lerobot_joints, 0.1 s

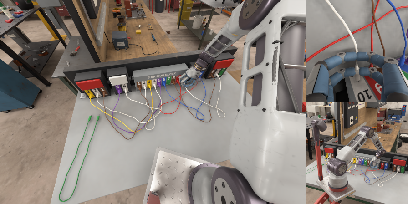R joints -6 53 89 25 49 -129, 829 138 36, -16 31 -94, -42 84 35, 0, tips 19 -7 129, 18 5 129, -18 10 129, -18 -11 129. Torso joints 484. Base. Head 16 55. Camera 242 210 594, 55 16 -82, 28 -96 0
{"j1.pos": -5.5, "j2.pos": 52.5, "j3.pos": 88.7, "j4.pos": 25.2, "j5.pos": 49.3, "j6.pos": -129.4, "grip.pos": 0, "thumb_x.pos": 18.9, "thumb_y.pos": -6.7, "thumb_z.pos": 129.3, "index_x.pos": 18.4, "index_y.pos": 5.1, "index_z.pos": 129.5, "middle_x.pos": -18.4, "middle_y.pos": 10.3, "middle_z.pos": 128.9, "ring_x.pos": -18.4, "ring_y.pos": -10.7, "ring_z.pos": 128.8, "t1.pos": 483.9, "forward.pos": 0.0, "left.pos": 0.0, "turn_left.pos": 0.0, "pan.pos": 16.2, "tilt.pos": 55.1}

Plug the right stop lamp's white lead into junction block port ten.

{"j1.pos": -5.7, "j2.pos": 52.9, "j3.pos": 87.9, "j4.pos": 25.2, "j5.pos": 49.5, "j6.pos": -129.0, "grip.pos": 0, "thumb_x.pos": 18.8, "thumb_y.pos": 10.0, "thumb_z.pos": 116.2, "index_x.pos": 18.4, "index_y.pos": -21.0, "index_z.pos": 107.3, "middle_x.pos": -18.4, "middle_y.pos": -15.0, "middle_z.pos": 109.4, "ring_x.pos": -18.4, "ring_y.pos": 15.2, "ring_z.pos": 109.5, "t1.pos": 483.8, "forward.pos": 0.0, "left.pos": 0.0, "turn_left.pos": 0.0, "pan.pos": 16.1, "tilt.pos": 55.1}
